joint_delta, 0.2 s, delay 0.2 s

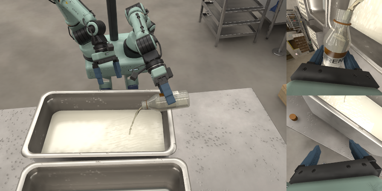R joints -8 3 22 119 -51 35 -159, 387 -59 137, 56 14 -82, 54 -81 22, 93. L joints -43 50 -59 49 -1 41 100, 659 141 229, 76 25 -60, -64 12 -76, 61. Torso joints 308. Camera 1297 -69 912, -70 12 -70, 17 98 0

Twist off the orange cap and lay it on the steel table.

L494504491499492500502487
